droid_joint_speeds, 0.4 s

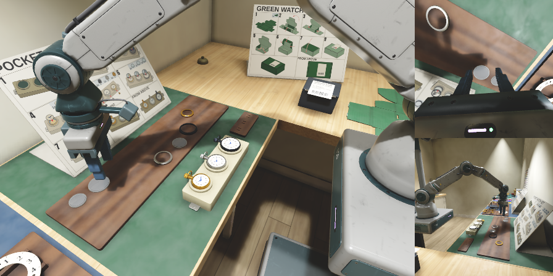R joints -14 52 11 72 -11 57 1, 652 227 87, 0 0 -100, -45 89 0, 47. Torso joints 577. Base. Camera 301 467 468, 31 -71 -64, -91 -41 2

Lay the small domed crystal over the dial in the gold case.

[-0.19, 0.48, 0.04, -0.87, -0.07, 0.38, -0.21, 0.57, 0.000, 0.000, 0.000, 0.000]
